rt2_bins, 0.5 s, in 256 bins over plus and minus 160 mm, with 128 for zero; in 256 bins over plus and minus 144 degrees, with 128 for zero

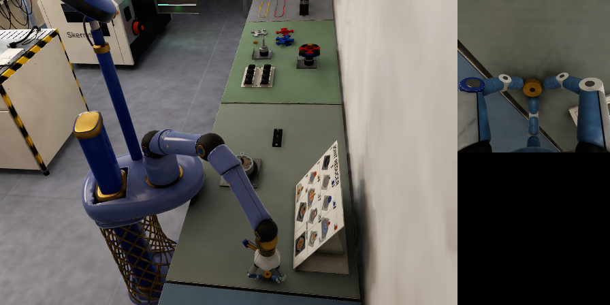R 396 -485 8, -1 0 -100, 98 21 -1, 37, tips 0 -27 133, 23 13 133, -23 13 133. Base. Camera 257 -1249 1249, 5 76 -65, 98 -15 -9

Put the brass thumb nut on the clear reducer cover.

0 127 128 123 128 128 128 234 128 132 127 123 125 126 133 125 126 128 128 128
